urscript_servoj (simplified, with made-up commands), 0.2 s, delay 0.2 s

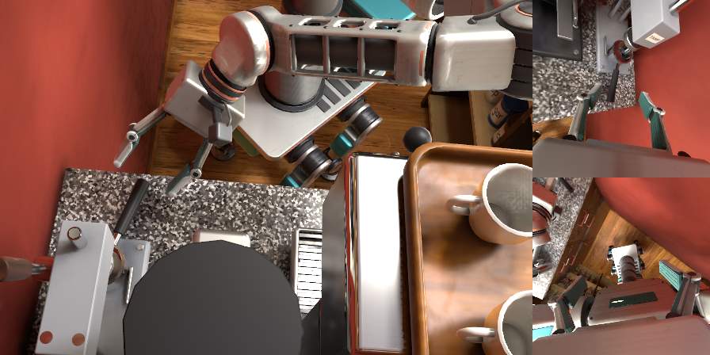R joints 148 5 -93 72 -87 139 -159, 342 3 429, 0 0 -100, 0 -100 0, 144. L joints -47 142 50 116 87 -58 138, 640 212 132, 66 -8 -74, 43 -77 47, 80. Torso joints 355. Camera 811 549 936, -34 -24 -91, -74 67 10
right: servoj([2.5908, 0.0928, -1.6262, 1.2506, -1.5144, 2.4218, -2.7684])
right: rq_move(0)
left: servoj([-0.8271, 2.4717, 0.8646, 2.0196, 1.5160, -1.0116, 2.4103])
left: rq_move(113)
set_torso([0.355])

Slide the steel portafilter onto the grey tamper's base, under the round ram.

right: servoj([2.5900, 0.0941, -1.6246, 1.2535, -1.5138, 2.4196, -2.7650])
left: servoj([-0.8243, 2.4773, 0.8778, 2.0185, 1.5437, -1.0375, 2.4039])
